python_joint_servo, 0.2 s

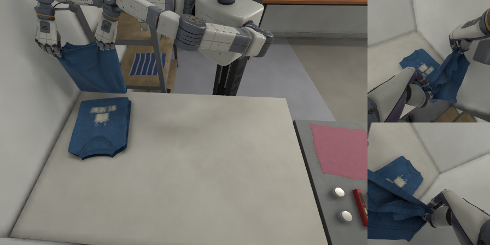R joints 103 24 -70 25 86 -84 -58, 751 -340 1134, 12 -29 -95, 60 78 -16, 1, tips 19 39 125, 21 56 126, 4 54 126, -13 48 122, -27 49 109. L joints 111 -16 -85 54 83 -82 118, 571 -255 1146, 0 -58 -82, -80 -49 35, 1, tips 14 -42 122, 16 -59 125, 4 -57 125, -13 -52 122, -28 -54 109. Torso joints 651. Base. Camera 778 566 1641, -34 -42 -84, -76 65 -2
right.servo_j([1.799, 0.425, -1.218, 0.428, 1.497, -1.463, -1.012])
right.gripper.move(0.001)
right.move_thumb(0.019, 0.039, 0.125)
right.move_index(0.021, 0.056, 0.126)
right.move_middle(0.004, 0.054, 0.126)
right.move_ring(-0.013, 0.048, 0.122)
right.move_little(-0.027, 0.049, 0.109)
left.servo_j([1.940, -0.284, -1.483, 0.945, 1.446, -1.435, 2.063])
left.gripper.move(0.001)
left.move_thumb(0.014, -0.042, 0.122)
left.move_index(0.016, -0.059, 0.125)
left.move_middle(0.004, -0.057, 0.125)
left.move_ring(-0.013, -0.052, 0.122)
left.move_little(-0.028, -0.054, 0.109)
torso.move(0.651)
base.move(0.000, 0.000, 0.000)

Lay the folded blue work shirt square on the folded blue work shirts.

right.servo_j([1.796, 0.430, -1.218, 0.436, 1.496, -1.461, -1.009])
right.gripper.move(0.000)
right.move_thumb(0.020, 0.081, 0.101)
right.move_index(0.019, 0.031, 0.115)
right.move_middle(0.005, 0.041, 0.119)
right.move_ring(-0.013, 0.047, 0.122)
left.servo_j([1.937, -0.283, -1.484, 0.949, 1.444, -1.434, 2.066])
left.gripper.move(0.000)
left.move_thumb(0.020, -0.075, 0.103)
left.move_index(0.020, -0.036, 0.115)
left.move_middle(0.005, -0.047, 0.120)
left.move_ring(-0.013, -0.051, 0.122)
